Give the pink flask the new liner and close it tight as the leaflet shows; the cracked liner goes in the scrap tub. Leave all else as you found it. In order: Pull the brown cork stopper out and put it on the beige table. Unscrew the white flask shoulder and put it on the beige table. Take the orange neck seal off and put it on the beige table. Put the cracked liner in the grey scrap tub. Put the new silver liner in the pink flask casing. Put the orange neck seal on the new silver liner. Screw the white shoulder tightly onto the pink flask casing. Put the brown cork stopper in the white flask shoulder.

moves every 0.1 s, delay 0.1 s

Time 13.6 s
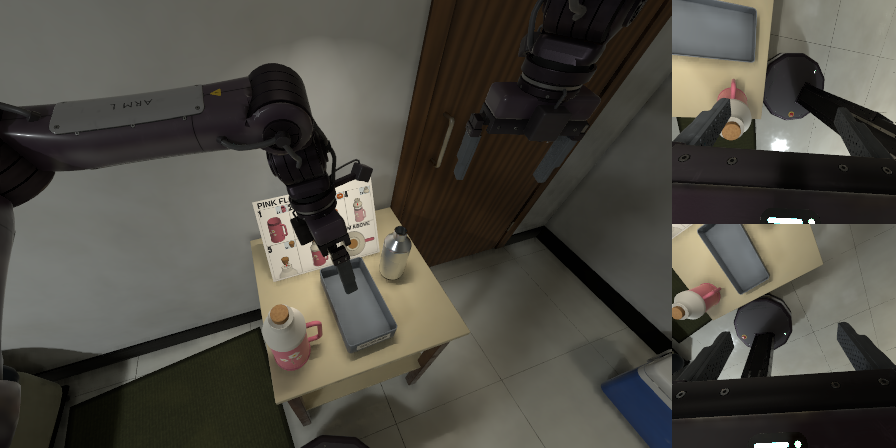C549 R558574338500600500600500493110e589504269 L501615320529593479527471408110e412549310

L537509480500512483500e507544505
L535506481501511482500e506548501
L533503484501509481500e505547497
L531502486501507482500e505545494
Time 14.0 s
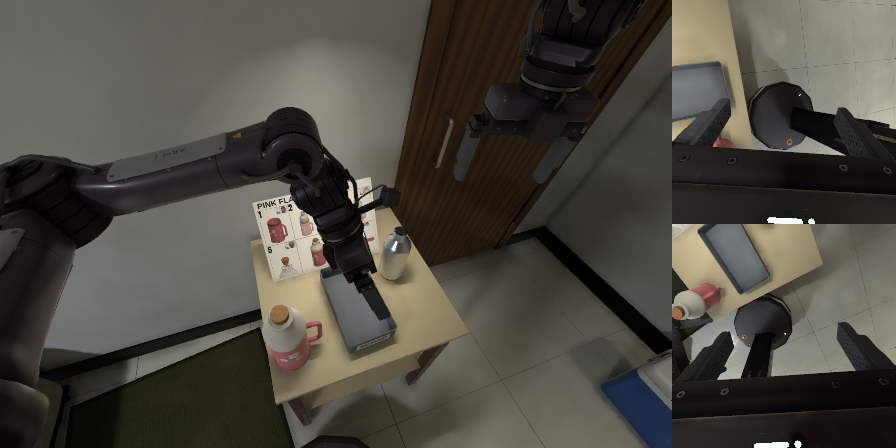C548 R558575338500600500600500493110e589504269 L516619313546585472504467406110e413565310

L528500489502504482500e505545490
L525499492502502482500e502547485
L522498496502500482500e504546482
L518498500502498484500e504543479
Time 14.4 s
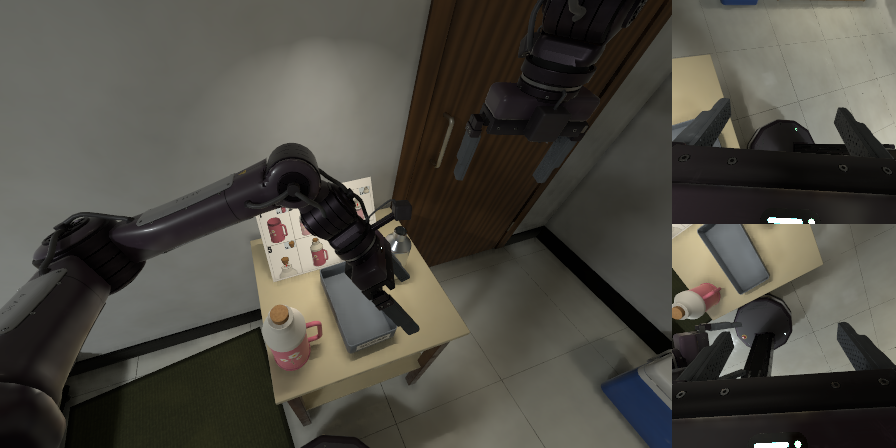C548 R558575338500600500600500493110e589504269 L530619309567568470486471405110e416590304

L513500503503496485500e503540476
L509502506503494486500e502539473
L507502509503493487500e503537471
L505500510503492487500e505534469
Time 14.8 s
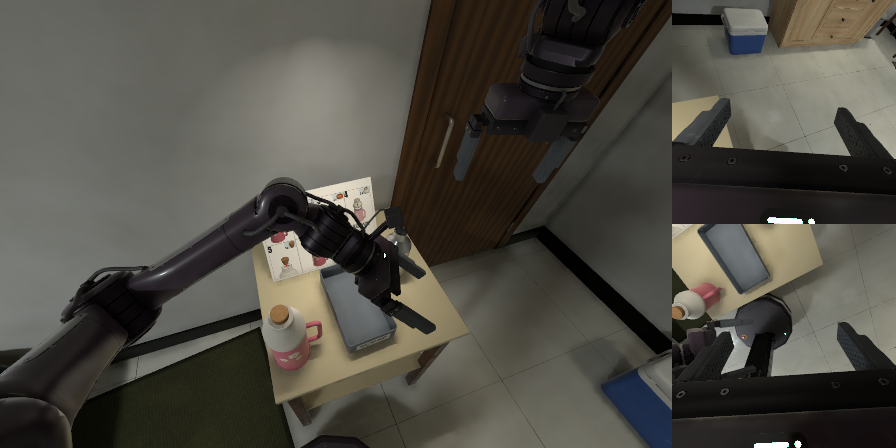C548 R558575338500600500600500493110e589504269 L535619311581554476487477404110e416604295

L504497510504491487500e505531467
L503492510505490487500e506528466
L501488512505488487500e507526465
L497489516505487488500e508523464
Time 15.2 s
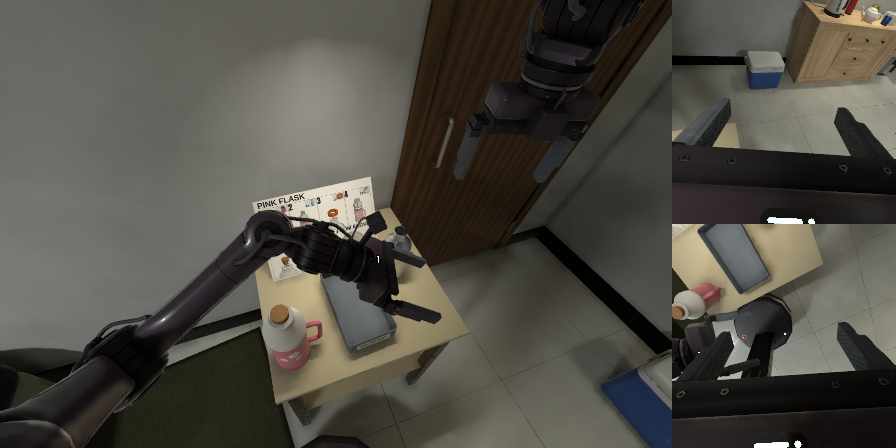C548 R558574338500600500600500493110e589504269 L538617316593535493498486401110e419621276

L492492518505486490500e508520463
L486496519505485492500e507517463
L481500519504485494500e506514463
L477503519503484496500e506511464
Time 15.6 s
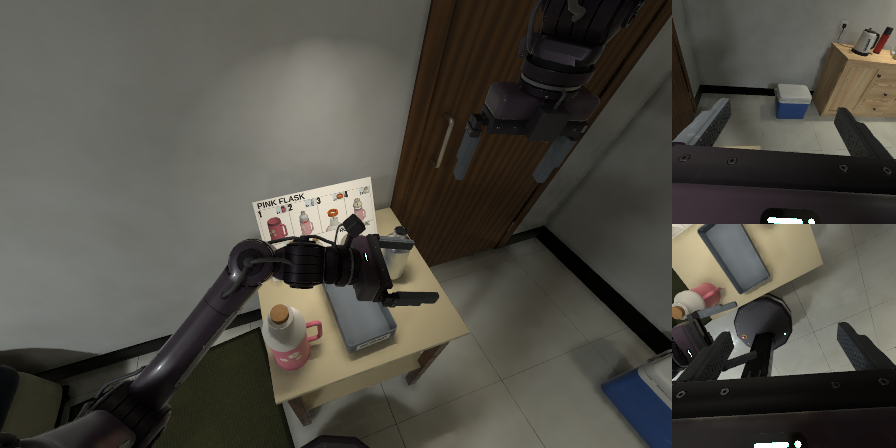C548 R558574338500600500600500493110e589504270 L533615325596521516518492402110e421628260

L474507518502484498500e507509465
L472510517502485500500e506506467
L471512515501486501500e506504470
L470514512500487502500e505503471
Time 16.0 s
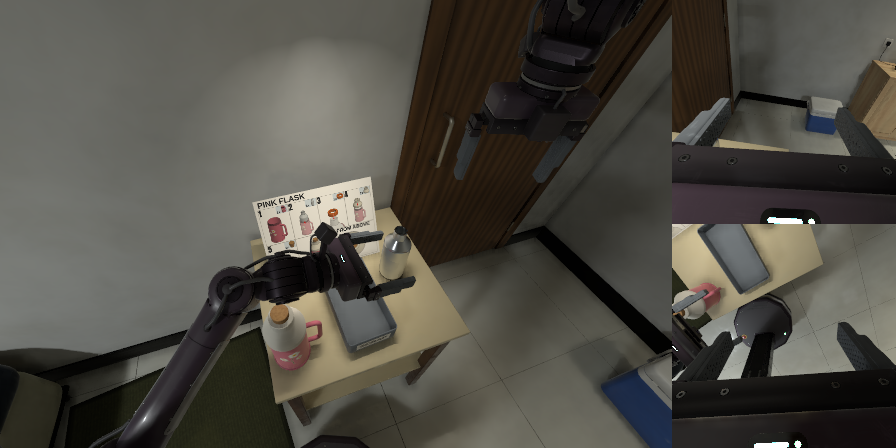C548 R558574338500600500600500493110e589504270 L522618334590519538540495408110e423631244

L469516510500487503500e505501473
L470515508500488503500e505500475
L472515505499489503500e504499478
L474515503499491504500e504498480
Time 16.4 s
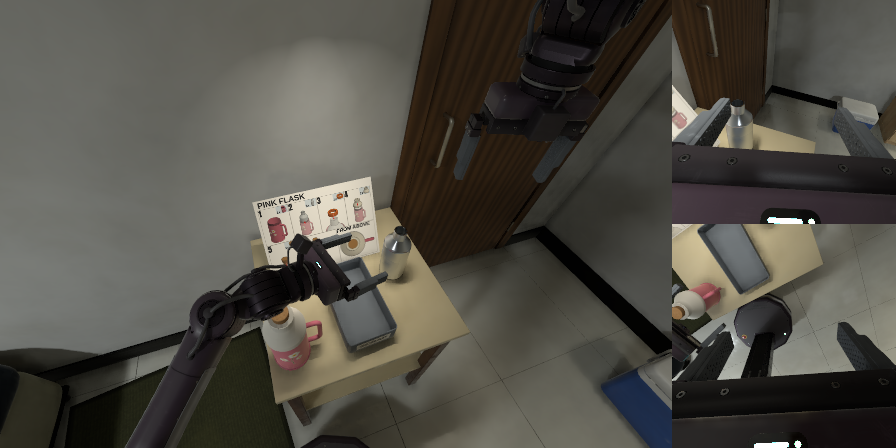C548 R558574338500600500600500493110e589504270 L509625339581523554557497418110e425631232

L475514502499492504500e504498483
L478512501499493503500e503498486
L481511500499494503500e502499489
L485509500499495503500e502499491
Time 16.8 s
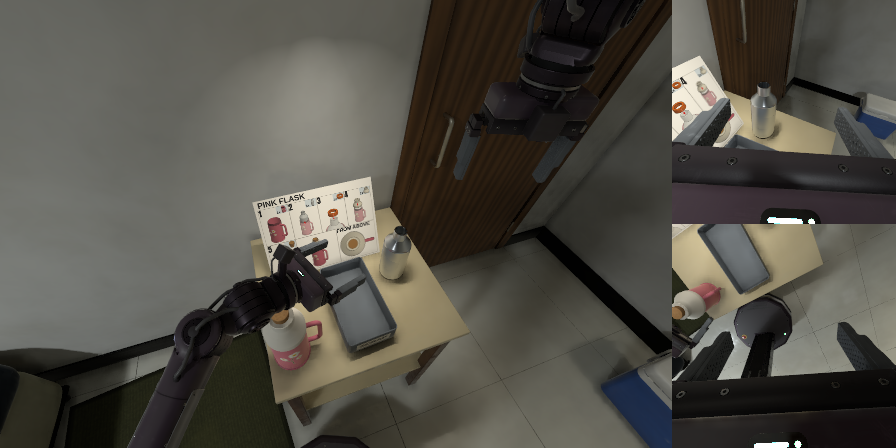C548 R558575339500600500600500493110e589504270 L498632340572528563566499425110e426630225

L488506499499496502500e502499494
L492503499e502499496
L496502499500499501500e501500500
hold
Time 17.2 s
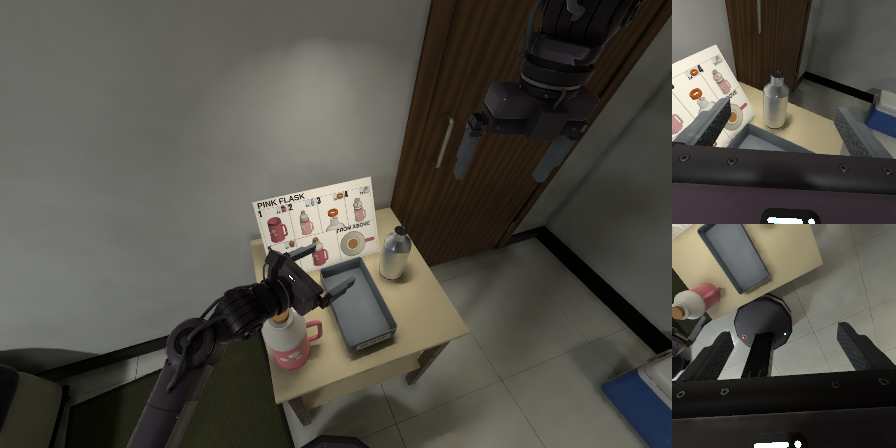C548 R558574339500600500600500493110e589504270 L494634340569530566569499428110e427630222

hold
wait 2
L499499498
L499498497
hold
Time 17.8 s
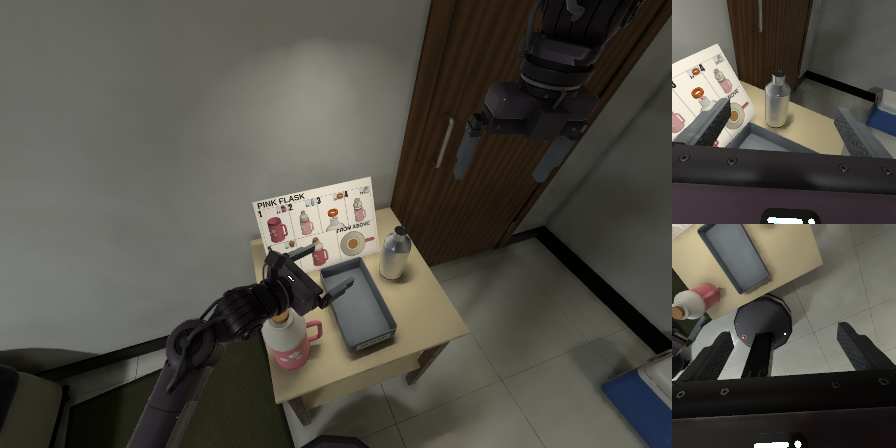C548 R558574339500600500600500493110e589504270 L494634340568531566570500428110e426630222

hold
hold
R499500499
R498501499500499500500
R497503498500498500500
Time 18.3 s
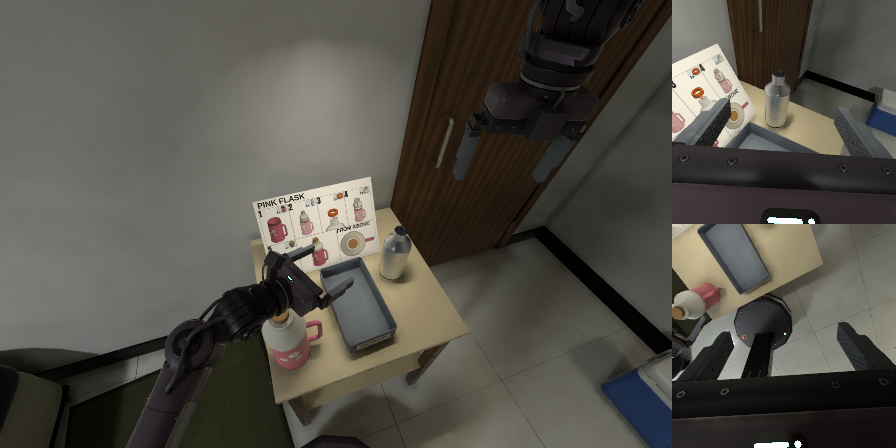C548 R558575339500600500600500494110e589504270 L494634340568531566570500428110e426630222

R495506498499497501500
R493509499498496502500
R491511499498495502500
R489513499498494502500e501510512
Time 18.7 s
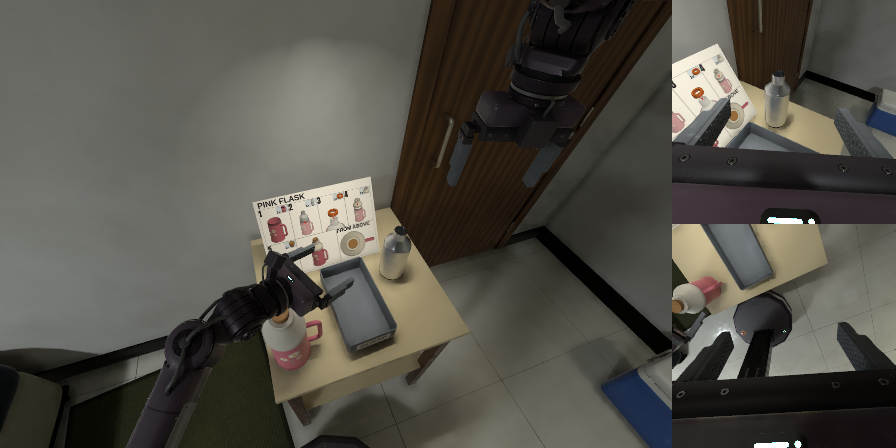C548 R555579339498600497600502500110e589506272 L494634340568531566570500428110e426630222

R488516498498493502500e502512514
R487518498497493503500e501513514
R485520497497492504500e500514514
R483522496497490504500e500515515
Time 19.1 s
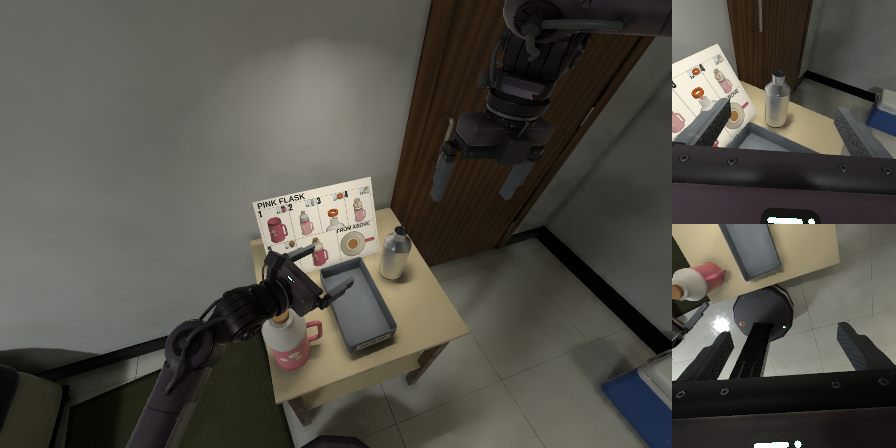C548 R550587338494600492599507511110e590511278 L494634340568531566570500428110e426629222

R481523494497489505500e501517516
R479524493496489506500e502520516
R478526492496489507500e501522517
R477527491496489508500e501523516
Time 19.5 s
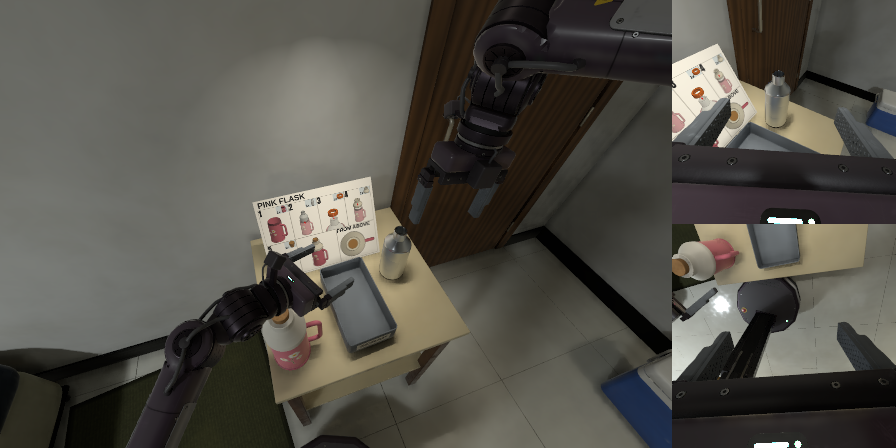C548 R541598336487598485595516527110e591520285 L494634340568531566570500428110e426629222

R475528489496489509500e502526515
R474528488497488509500e502528515
R473528486497488510500e502530514
R472527484497489512500e502532512
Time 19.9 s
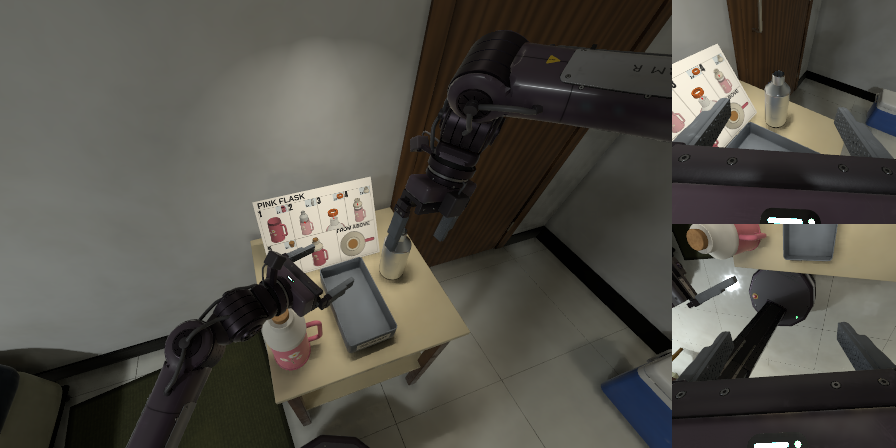C548 R529611331477594476585531543110e593532291 L494634340568531566570500428110e426629222

R472527483497489512500e502534511
R471525482497489513500e501535510
R471524481497490514500e503536507
R471523480498491515500e503538504
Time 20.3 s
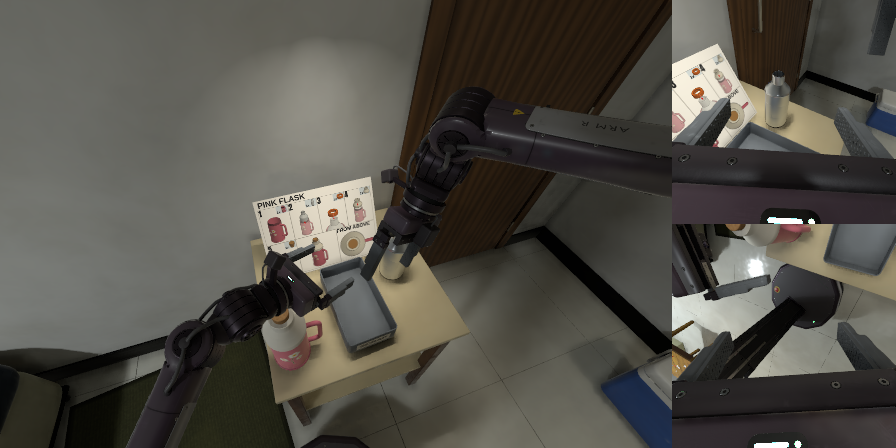C548 R516623324464587467569549554110e594547294 L494634339568531566570500428110e426629222

R471521479498493515500e504540503
R472519480498494515500e502540500
R474518481499495516500e503540496 Le501501502
R476516484499498517500e505541491
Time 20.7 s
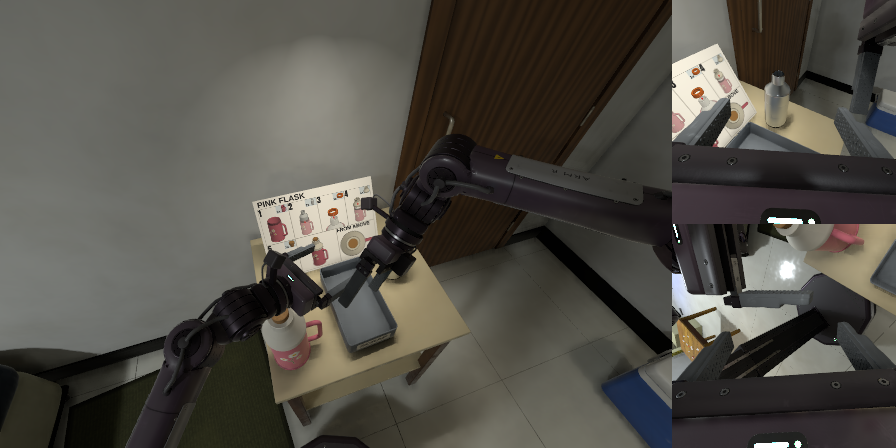C548 R504631316448576461550564558110e596564294 L494633339568531566570500428110e426630222

R480514488499502517500e507538487
R486514494499505516500e507539484
R492513501499508515500e508537480
R500516508498512513500e510534475
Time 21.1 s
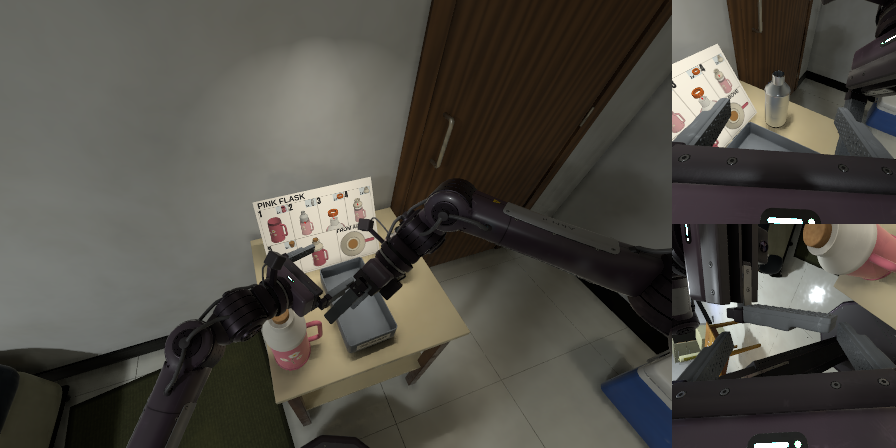C548 R497639314429560464536576555110e599582286 L494634340568531566570500428110e427629222

R508518514498515511500e512530471
R514520517500517510500e513526469
R517522519503517509500e511524468
R517522521508516508500e507523469
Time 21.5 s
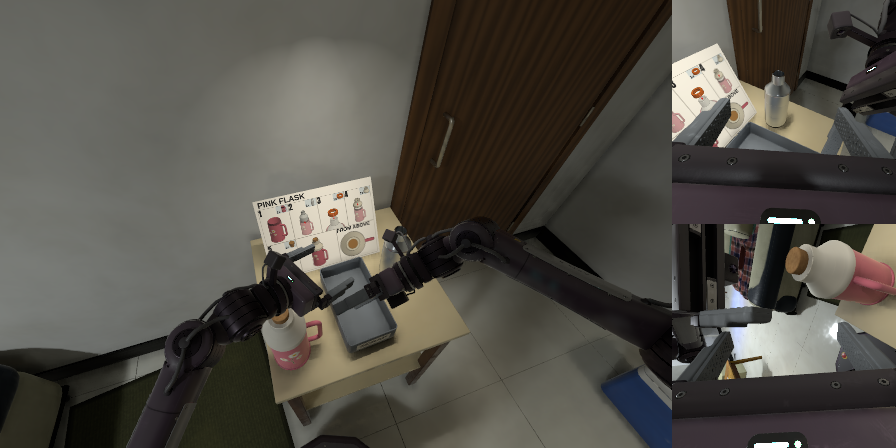C548 R503648321414548483536581546110e604594272 L494634340568531566570500428110e426630222

R512519523515513506500e503522471
R504515523521511505500e498524473
R494510523525510504500e493526474
R486503520528509502500e488528474
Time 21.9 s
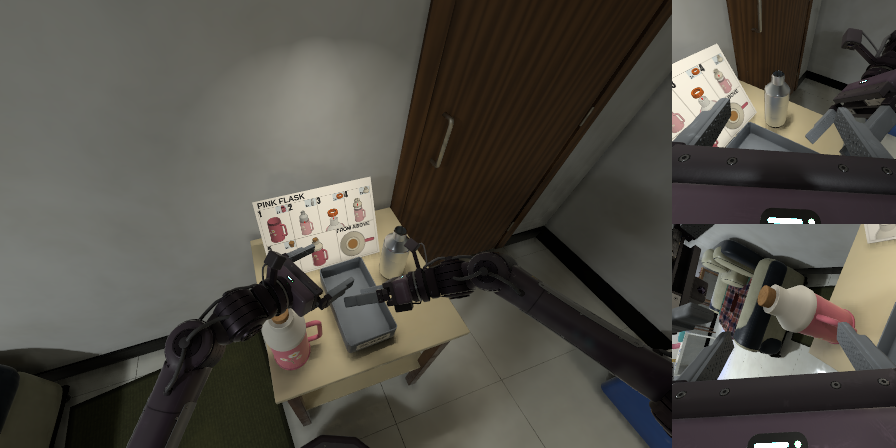C548 R506655331409542508538571559110e604602263 L494634340568531566570500428110e426629222

R480496515528508502500e483529473
R476491509525508502500e479529472
R476488504522509502500e477528470
R479486499519510503500e476525467
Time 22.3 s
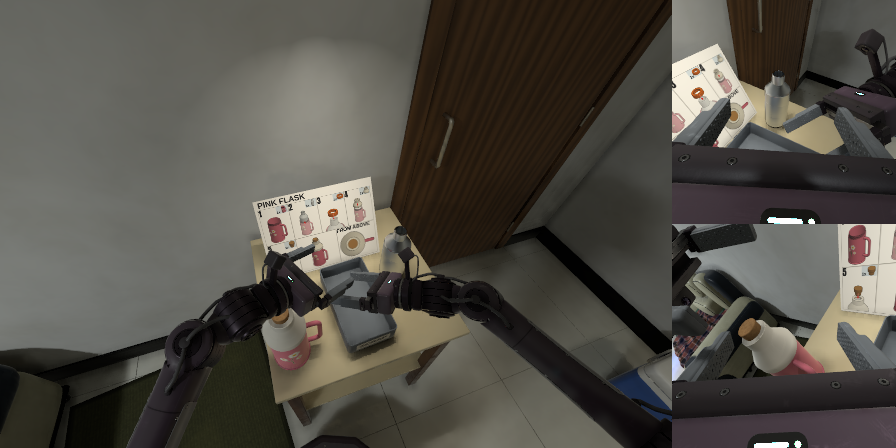C548 R498653337411531534545545577110e598614251 L494634340568531566570500428110e426630222

R483485496515511504500e475522465
R488485496512512504500e475519464
R495486496510513503500e475515463
R502488497508514501500e475511463
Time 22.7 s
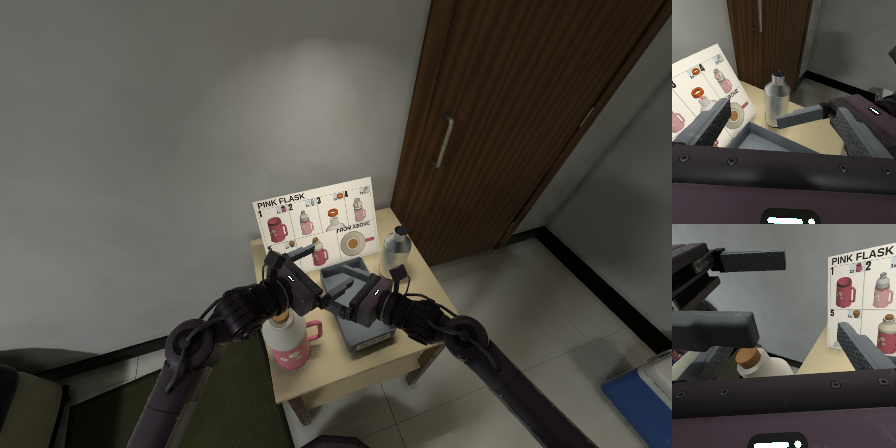C548 R492646336419516557559529575110e585625231 L494634340568531566570500428110e427630222

R509491498506514499500e475507463
R515494498505514498500e476504464
R519498498504515497500e477501465
R523501497502515496500e478498467
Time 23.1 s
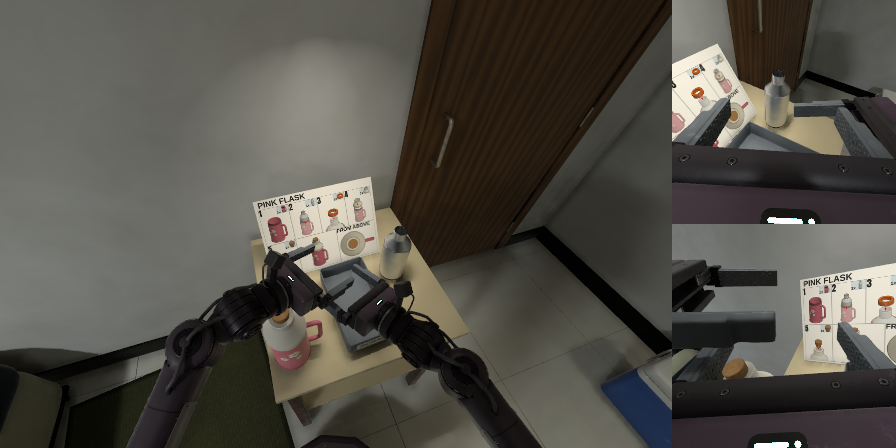C548 R497644336432513572573522565110e577627219 L494634340568531566570500428110e427630222

R526502496501514496500e479496469
R528505495500514495500e480494471
R529507494499513494500e481493473
R529507492498512494500e482492475
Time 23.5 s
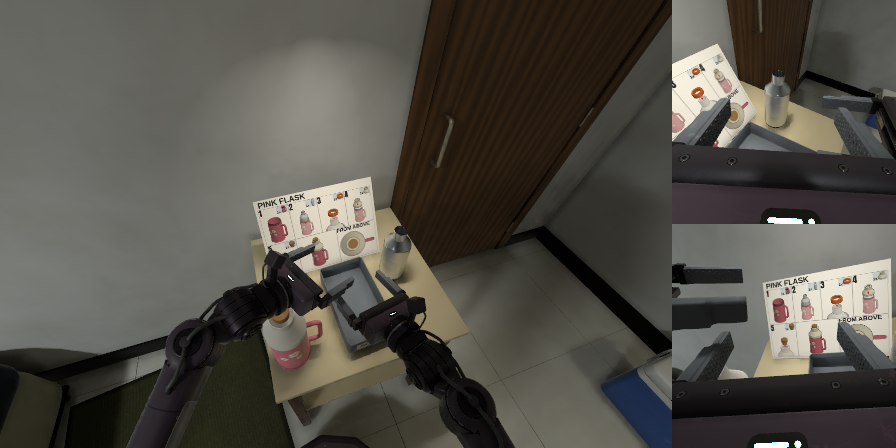C548 R511646334453518586588514545110e566624202 L494634340568531566570500428110e427630223

R528508491497511494500e484491477
R527509490497510494500e485491480
R526508490497509494500e486491482
R523508490497508494500e488491485
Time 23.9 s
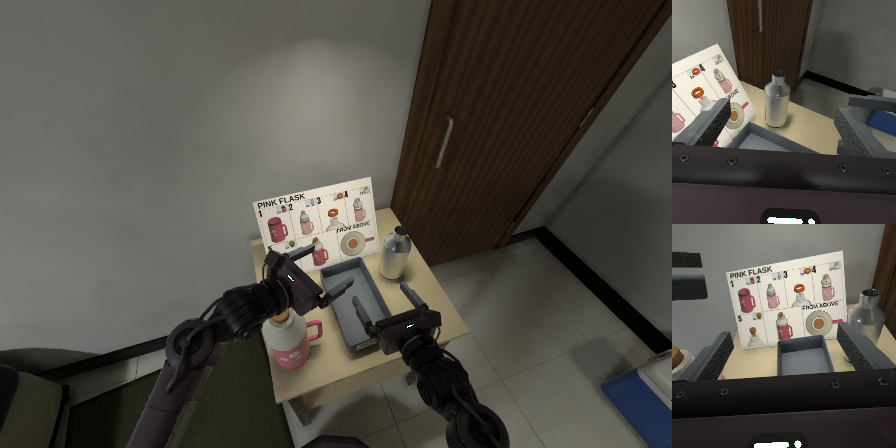C548 R523650330468526591595508531110e559620193 L494634340568531566570500428110e427630223

R520506490497507495500e490492487
R518506490497506495500e491493489
R515505492498505496500e492494491
R511504493498503497500e494495494
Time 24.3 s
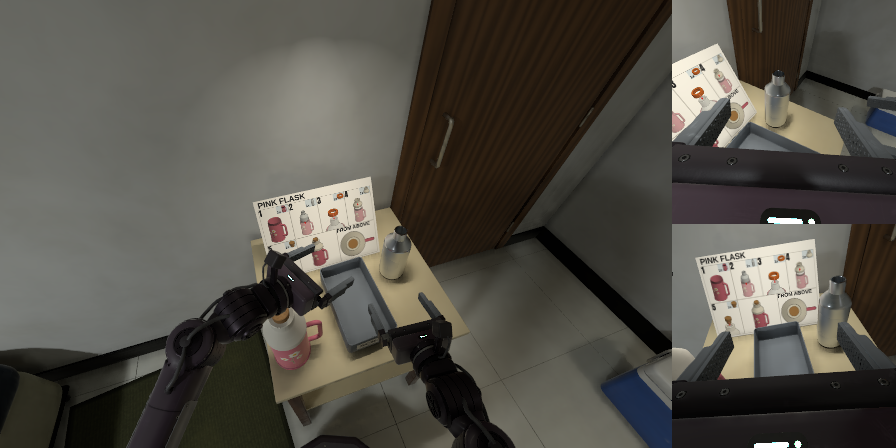C548 R531653326479532592598502522110e555617188 L494634340568531566570500428110e427630223

R508503495498502498500
R505501497
R502500498500501500500
hold
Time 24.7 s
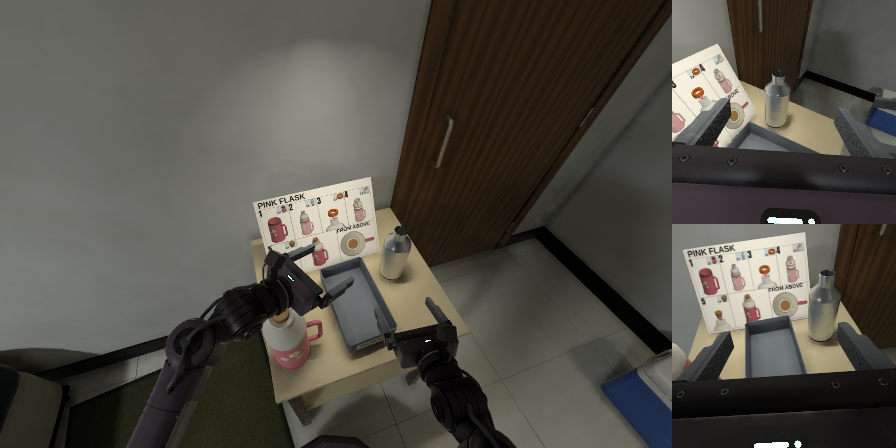C548 R533654325482534592598500520110e554616186 L494634340568531566570500428110e427630223

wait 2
R500499499
hold
R500498498
hold
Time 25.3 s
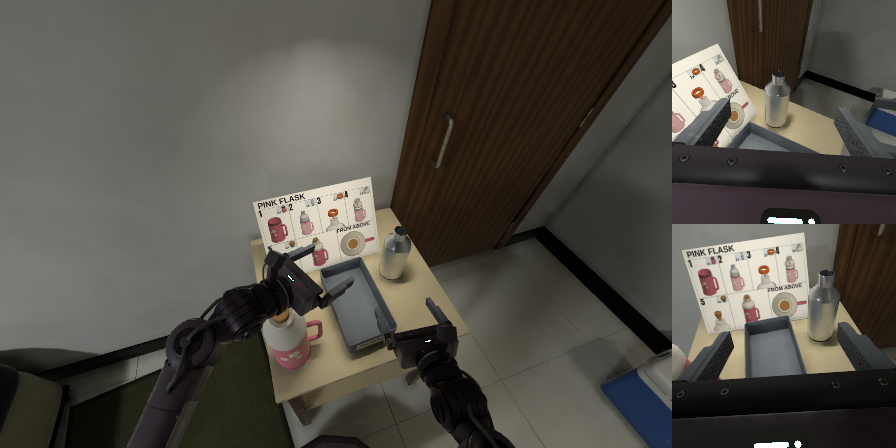C548 R533654324482534592598500519110e554616186 L494634340568531566570500428110e427630223

hold
hold
B499500502
B494499511
B487496524
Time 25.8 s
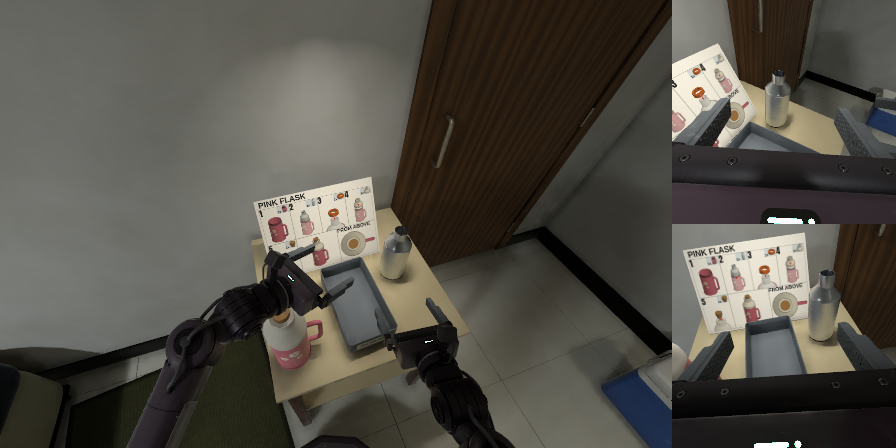C548 R533654324482534592598500519110e554615185 L494635340568531566570500428110e427630222

B480494538
B474492549
B469490559
B465489566
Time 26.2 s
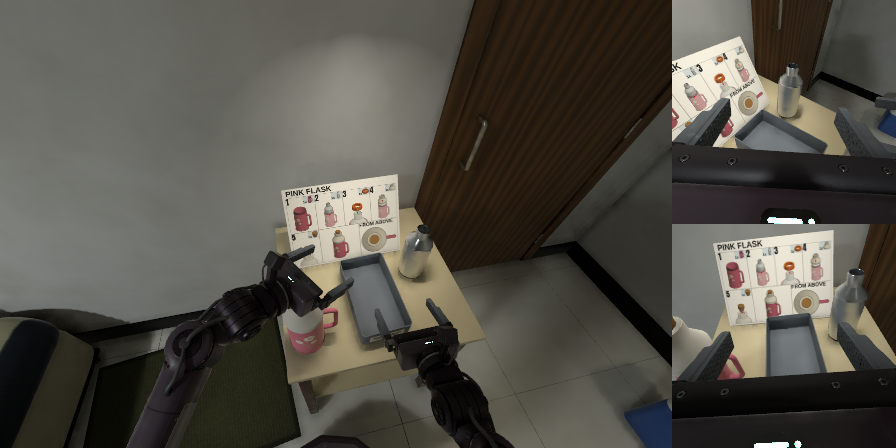C548 R533654323482534592598500519110e553615185 L494634339568531566570500428110e427629225

B464488571
B463488572
B464488570
B466489565
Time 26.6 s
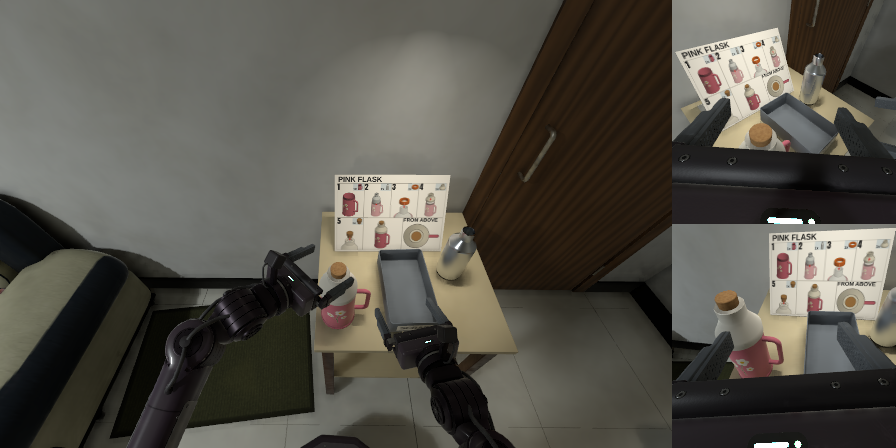C548 R533654324482534592598500519110e553616187 L494634340568531566570500428110e427630227

B470490557
B475492547
B482495536
B489497523
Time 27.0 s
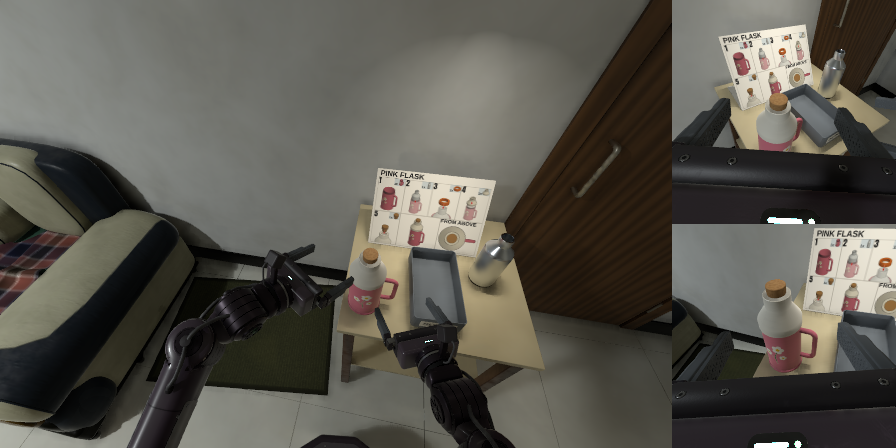C548 R533654325482534592598500519110e553616188 L494634341568531566570500428110e427630226

B495499509
hold
hold
hold
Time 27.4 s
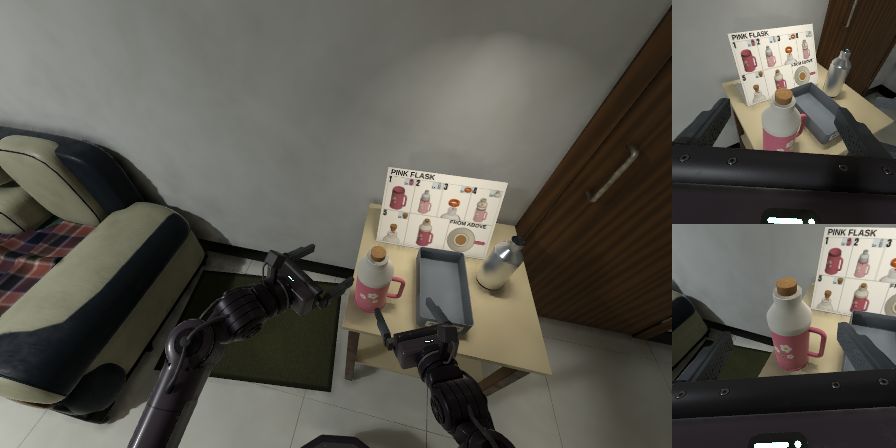C548 R533654324482534592598500519110e554616186 L494634340568531566570500428110e427630223

hold
hold
R499499508496500499500 L503507500
R497500520490500498460 L505517504
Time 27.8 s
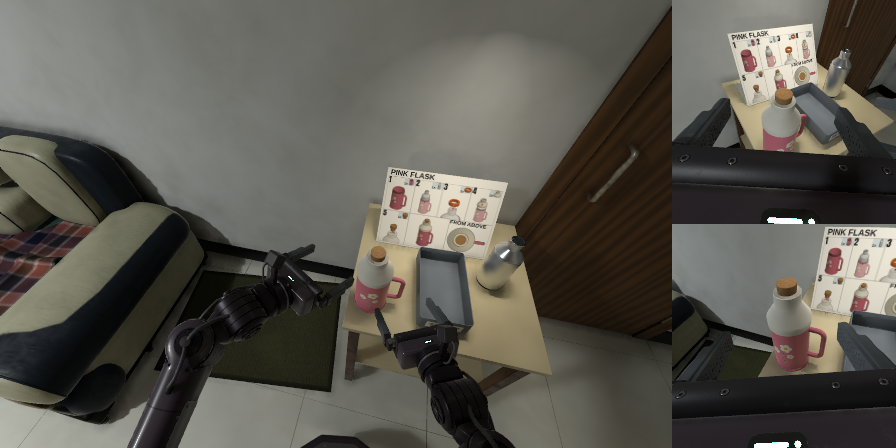C548 R533654326482537591598500519110e554617188 L494636341568531566570500428110e427630224

R495501532484500497460 L508528508
R494501541480500495460 L511536509
R493500545477501495462 L512541510
R493499544476501495500 L513543510
